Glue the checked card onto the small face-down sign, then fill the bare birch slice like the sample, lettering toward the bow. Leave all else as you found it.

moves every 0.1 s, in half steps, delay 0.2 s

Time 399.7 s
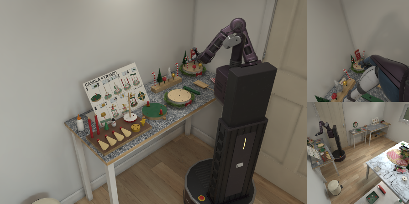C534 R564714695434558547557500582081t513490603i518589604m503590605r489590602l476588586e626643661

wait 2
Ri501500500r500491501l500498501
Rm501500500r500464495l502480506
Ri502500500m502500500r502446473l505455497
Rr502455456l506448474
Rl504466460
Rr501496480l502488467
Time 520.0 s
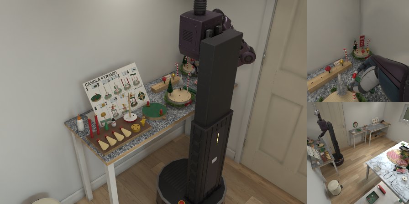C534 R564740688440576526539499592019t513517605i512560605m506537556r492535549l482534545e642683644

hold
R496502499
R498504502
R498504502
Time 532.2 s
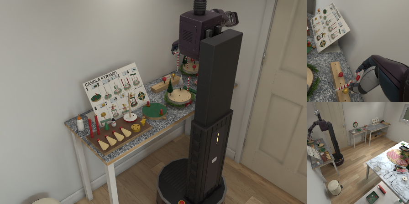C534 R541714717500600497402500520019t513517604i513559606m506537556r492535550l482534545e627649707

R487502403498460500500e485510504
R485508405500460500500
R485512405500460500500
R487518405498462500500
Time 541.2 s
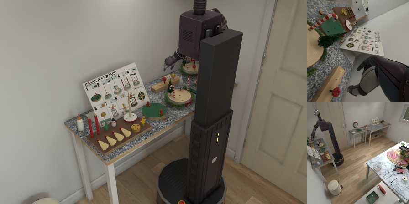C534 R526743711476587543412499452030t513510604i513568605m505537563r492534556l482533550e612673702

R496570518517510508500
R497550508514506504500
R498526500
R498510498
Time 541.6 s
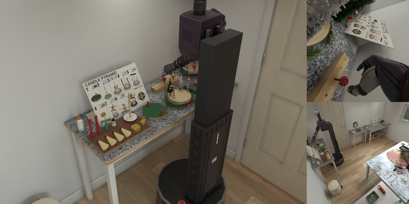C534 R524758718473578556409499458030t513510604i513568605m505537563r492534556l482533550e609685692

hold
hold
R498500498
hold
hold
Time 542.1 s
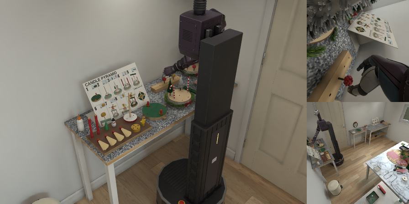C534 R524761718474577558409500458030t513510604i513568605m505537563r492534556l482533550e608687690

hold
hold
R498500500
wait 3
R495504503
R493510509
R490518517502500502500
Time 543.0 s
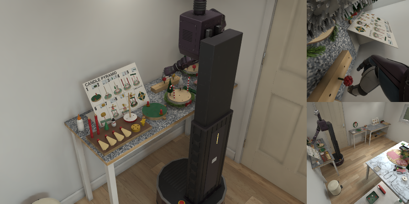C534 R524761719474577558409500458030t513510604i513568605m505537563r492534556l482533550e607687690

R487522520
R487524520500502500500
R487522518
R492518513
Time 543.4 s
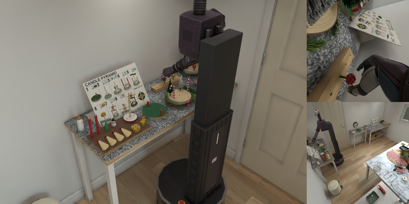C534 R522764722473576559409500458030t513510604i513568605m505537563r492534556l482533550e604687691

R495514507
hold
R500502500
hold
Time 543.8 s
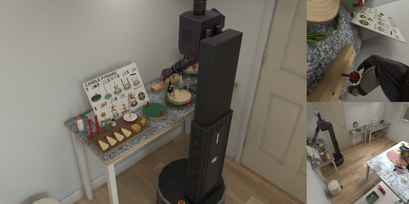C534 R521768725474577559409500459030t513510604i513568605m505537563r492534556l482533550e598688692

Rt500505500i500495500
hold
Rt500505500i500495500
Rt500504500i500495500
Rt500504500i500495500
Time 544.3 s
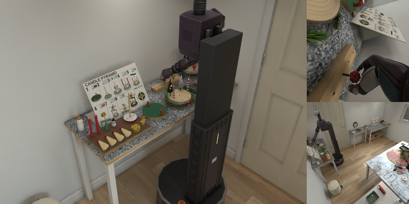C534 R521768725474577559409500459024t513514605i513564605m505537563r492534556l482533550e598688692

Rt500504500i500495500
Rt500504500i500495500
Rt500504500i500495500
Rt500503499i500497499m500500499r500500499
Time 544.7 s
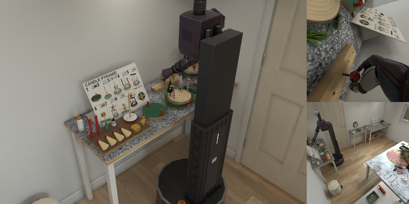C534 R521768725474577559409500459017t513518605i513559606m505537563r492534556l482533550e598688692

Rt500506499i500494499m500500497r500500498l500500498
Rr500500497l501500498
Rt501507499i501493499m500500497
Rm500500497r500500498l501500498
Rt500507499r500500498l500500498
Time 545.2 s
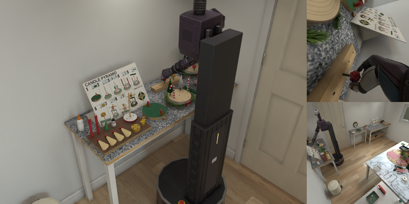C534 R521768725474577559409500459016t513519604i512558606m505537560r492534554l482533549e598688692

Rm500500497r500500498
R498498498
R498490498r500501498l500501499
R500478498
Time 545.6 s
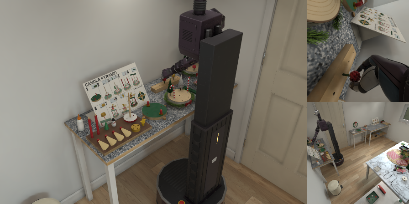C534 R521768725474577559409500459016t513519605i513557606m505537557r492533551l482533547e598688692

R500460498
R500444498
R501428492
R506416485
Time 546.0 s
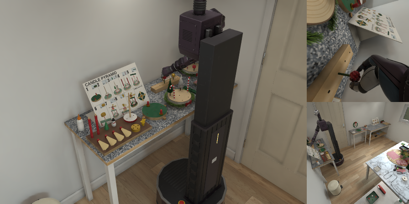C534 R521763725474577559409500459015t512519605i513557606m505537556r492534550l482534546e601686693

R512408471500498500500
R518410458500496500500
R527418439500490500500
R534430426500482500500
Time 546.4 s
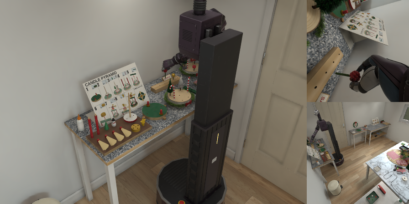C534 R523744720473577558409500458015t512519605i513557606m505537556r492534550l482534546e613678697

R540446417502474500500
R543462409500468500500
R546476403500464500500
R548488402500464500500
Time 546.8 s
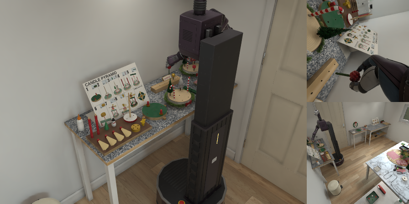C534 R531732704465576554417501445015t512519605i513557606m505537556r492534550l482534546e625670697

R548500402500464500500
R548510402500464498500
R546524403500464498500
R543538409500464498500
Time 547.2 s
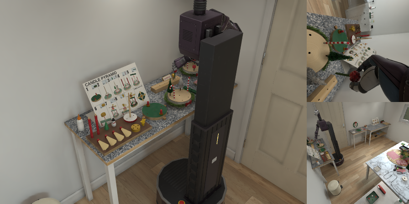C534 R539731687454576545431501428015t512519605i513557606m505537556r492534550l482534546e630665696

R539554419500464500500
R534564428500464500500
R528572445500466498500t501507499r500501499l500500499
R518572460500470498500
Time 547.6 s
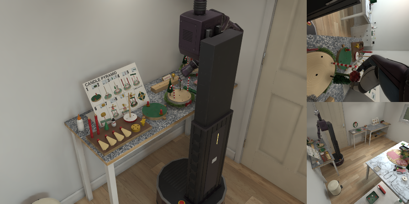C534 R548741667443576532453502412015t512519605i513557606m505537556r492534550l482534546e631667695

R511562477500478498500
R506542487500484498500
R501522494
R498508498
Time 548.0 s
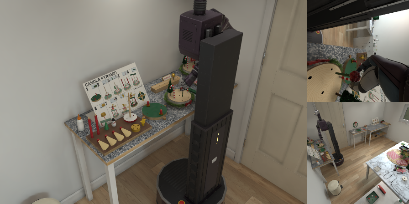C534 R551753662439576522468503405015t513519605i513557606m505537556r492535549l482534545e624671697

hold
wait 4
R500500498
R503504496
R505506495
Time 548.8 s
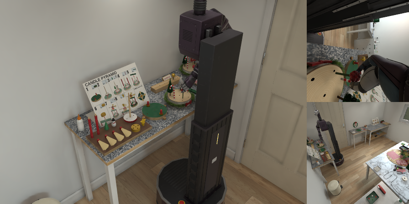C534 R551754661439577521470503405015t513519605i513557606m505537556r492535549l482534545e623671697

R505506493
R503506494
R499506496
R494506497
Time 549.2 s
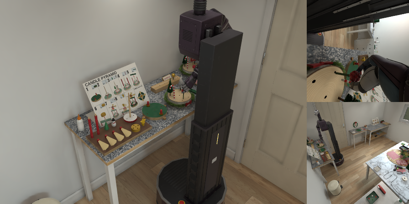C534 R552755660439577521470503405015t513519605i513557606m505537556r492535549l482534545e624672696

R492506497
R492504497
R494504497
R494502499
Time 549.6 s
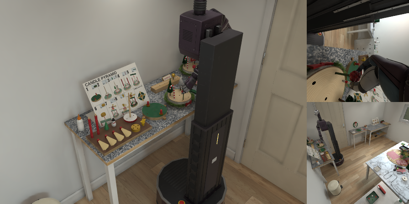C534 R551757660439577522470503405015t513519605i513557606m505537556r492535549l482534545e623673696

R494502499
R494502497
R496504497
hold
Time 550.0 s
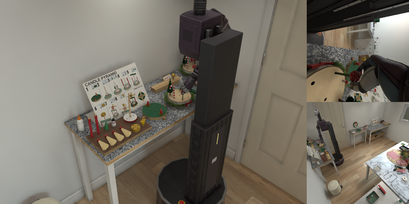C534 R550757660439577521470503405015t513519605i513557606m505537556r492535549l482534545e622674696

R498504500
R500504500
hold
R500504498
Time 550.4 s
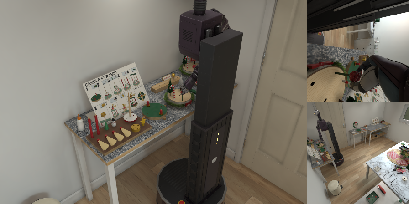C534 R550758660439577521470503405015t513519605i513557606m505537556r492535549l482534545e622675695

R500506498
R498510498
R498510500
R498510500
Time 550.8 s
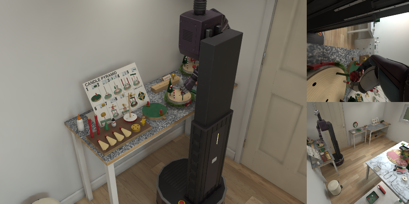C534 R550759660440577522470503405015t513519605i513557606m505537556r492535549l482534545e622675695

R498510500498500500500
R498510502
R500510502498500500500
R500510500
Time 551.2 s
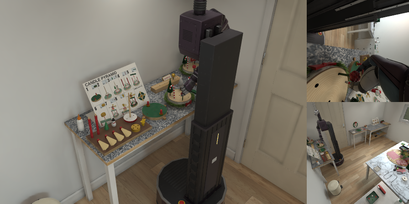C534 R550761660439577521470502405015t513519605i513557606m505537556r492535549l482534545e621676694

R498512500498500500500
R498512500
R498512500
R498512500t502506499
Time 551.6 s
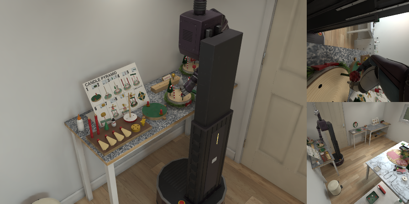C534 R550763660439577520470501405015t513519605i513557606m505537556r492535549l482534545e619677694

R498512498
hold
R498496500t501507498i500493498
hold
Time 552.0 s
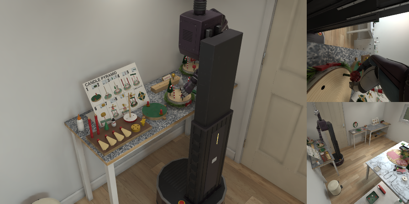C534 R550766660439577520470501405015t513520605i513556605m505537556r492535549l482534545e619679693

Rt500506499
R500500498
hold
hold
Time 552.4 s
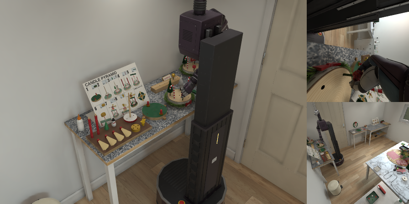C534 R550765660439577520470501405010t514522604i513554605m505537556r492535549l482534545e619678694

Rt500503500i500498500
Rt500501500i500499500
Rt500498500i500502500
Rt500496500i500504500
Rt500491500i500510500m500500501r500500501l500500501
Rt500489500i500512500m500500502l500499503
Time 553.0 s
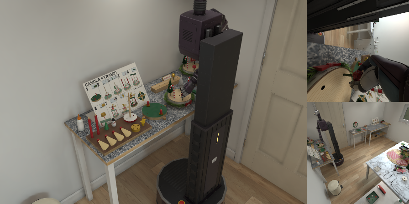C534 R550765660439577520470501405012t513521605i513555605m505537556r492535549l482534545e619678694

Rt500492500m500500505r500500502
Rt500496500i500505500m500500505l501499503
Rm500500504r500500502
hold
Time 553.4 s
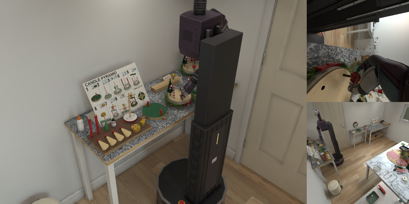C534 R550765660439577520470501405029t513511605i513567605m505537559r492535551l482533547e619678694

Rm500500501r500500502l500500502
hold
Rr499500502
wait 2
R505492497r500499501
R511482495
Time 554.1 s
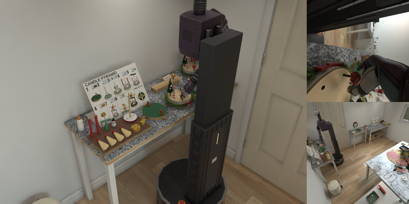C534 R550765660439577520470501405030t513510605i513568605m505537562r491535554l482533550e619678694

R521466493500502500500
R527450494500506500500r500499501
R528432502500512500500
R520420513500520502500
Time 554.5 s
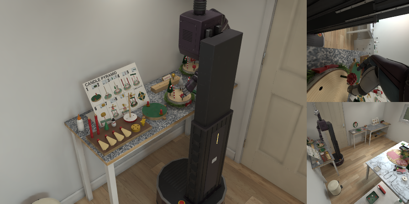C534 R554759659440577521468501405030t513510605i513568605m505537562r491534555l482533550e625674694

R507416535500526502500
R498420556500532500500
R487432577502534500500
R481446590502534500500
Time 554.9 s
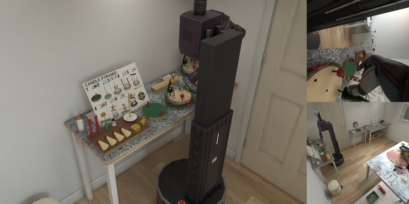C534 R557743666444577530453500412030t513510605i513568605m505537562r491534556l482533550e637663691

R476464600502534502500
R474476603500536502500
R471490609500536502500
R469500609500534500500
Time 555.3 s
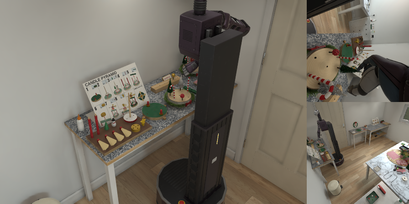C534 R554734685452577543433500426030t513510605i513568605m505537562r491534556l482533550e640658691

R467512607502534500500
R467522605502536500500
R468534601500534500500
R470546597500530500500
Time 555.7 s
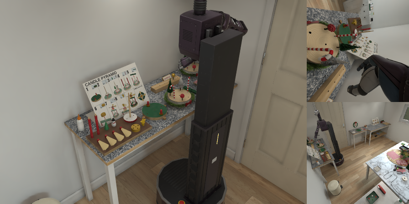C534 R549735705462577552419500441030t513510605i513568605m505537562r491534556l482533550e638660693

R472560589502522500500
R473570577502514500500
R477576563
R483574548500504500500
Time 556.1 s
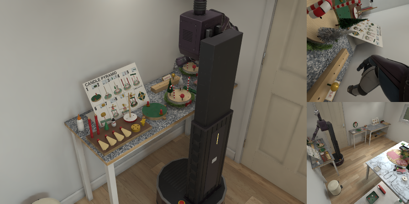C534 R544747726472576558409500457030t513510605i513568605m505537562r491534556l482533550e626671695

R490558531
R494542515
R497520506
hold
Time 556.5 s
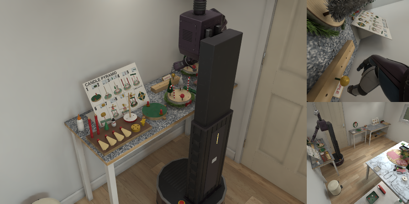C534 R541760734473576559409499459030t513510605i513568605m505537562r491534556l482533550e614677698

hold
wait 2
R498506502
R495512507500500498500
R490520513
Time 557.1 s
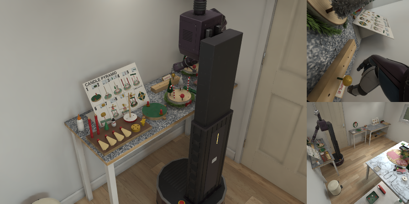C534 R541760734473576559409500459030t513510605i513568605m505537562r491534556l482533550e613677698

R488526516
R489526519
R489522519
R492516513
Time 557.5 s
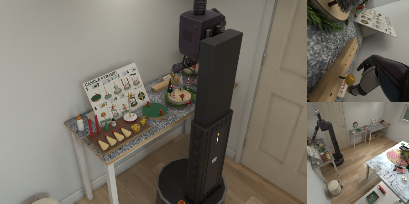C534 R540765737474577559409500459030t513510605i513568605m505537562r491534556l482533550e606679699

R495510509
hold
hold
R498500498
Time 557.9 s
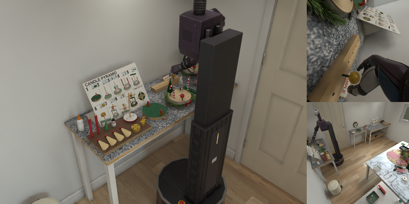C534 R538768739474577559409500459030t513510605i513568605m505537562r491534556l482533550e602680699

Rt500505500i500495500
hold
hold
Rt499504500i500496500
Rt499504500i500496500
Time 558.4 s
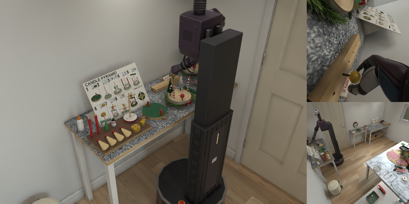C534 R538768740474577559409500459025t513513605i513564605m505537562r491534556l482533550e601681699

Rt500504500i500496500
Rt500504500i500496500
Rt500505500i500496500
Rt500500499i500498500
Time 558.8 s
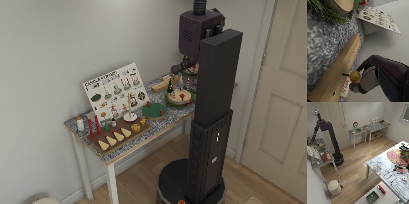C534 R538768740474577559409500459019t512517605i513560605m505537562r491534556l482533550e601681699

Rt500504499i500496499r500500499l500500499
Rt501506499i501495499m500500497r500500497l500500498
Ri501495499l501500498
Rl501500498
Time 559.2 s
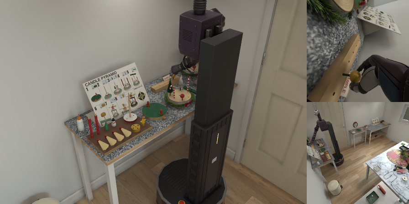C534 R538768740474577559409500459016t513519604i513558605m505537562r491534555l482533549e601681699

Rt500506499i500494499m500500497r500500498l501500498
Rr500500498
Rm500500497r500500498l500500498
hold
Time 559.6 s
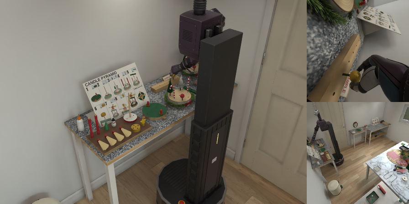C534 R538768740474577559409500459016t513520604i513558605m505537558r491533552l482533547e601681699

R500498498
R500490498
R500478498r500501499l500501499
R498460498
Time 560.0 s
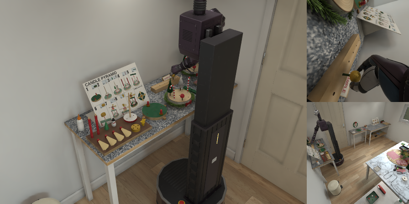C534 R538768740474577559409500459016t512520604i512558605m505537556r492533551l482533546e602680699

R501442496
R501424492
R504414484500498500500
R510410469
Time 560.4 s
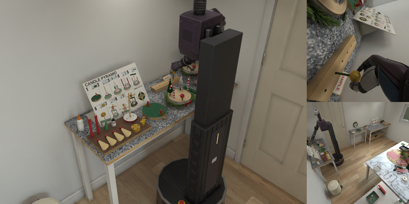C534 R539757739474577559409501459016t512520604i512558605m505537556r492534550l482534545e610674702

R514410454500496500500
R521418432500488500500
R525432421500482500500
R531448409500474500500
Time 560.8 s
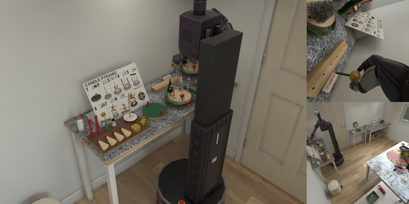C534 R541742733473577558410501457016t512520604i512558605m505537556r492534550l482534545e621666703

R534462402500468500500
R534476398500466500500
R537488396500464500500
R537500394500464500500
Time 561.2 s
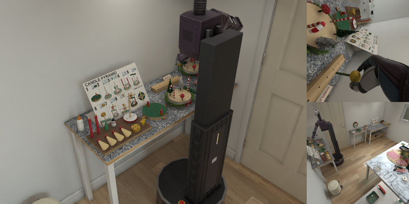C534 R548731712462577552420502439015t512520604i512558605m505537556r492534550l482534545e633655700

R537512394500464500500
R535524396498464500500
R534536402498462500500
R530552413500464500500
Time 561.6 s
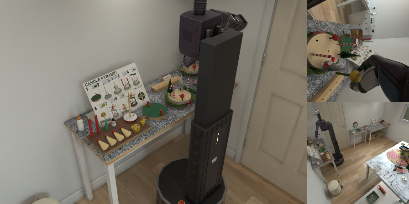C534 R554732694452576543435502424015t512520604i512558605m505537556r492534550l482534545e637652698

R529566421500464500500
R523574439500466500500
R516574456500470500500
R508562475500478498500
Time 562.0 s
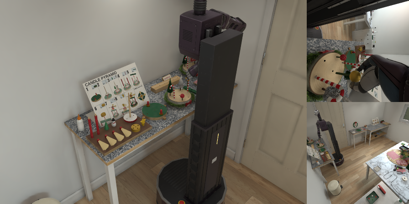C534 R560743676442576530456501410015t512520604i512558605m505537556r492534550l482534545e636657697

R504542486500486498500
R501522494500492498500
R498508498
hold
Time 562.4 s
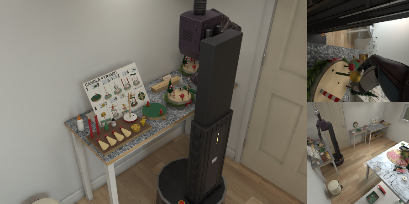C534 R561754671439576521469502405015t512520604i512558605m505537556r492534550l482534545e630664698

hold
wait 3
R500502498
R504504499
R508504497
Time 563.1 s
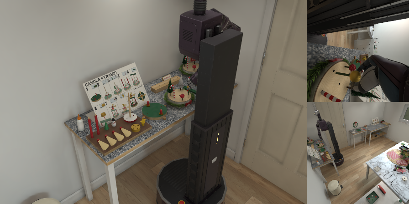C534 R561754671439576521470502405015t512520604i512558605m505537556r492534550l482534545e629665698

R508506497
R506506497
R499506496
R494506497
